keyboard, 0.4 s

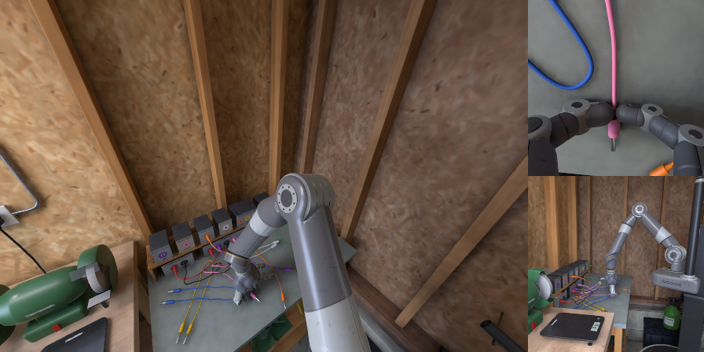R -60 842 427, 12 99 4, 64 -10 76, 2, tips 0 -15 158, 30 124 158, 0 10 160, -30 120 161. Base. Camera 846, 0 49 87, 100 0 0

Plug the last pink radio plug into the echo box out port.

> r18 q1 x2 thumb 0 2 0 index 0 -4 4 middle 0 -1 0 ring 0 -4 3
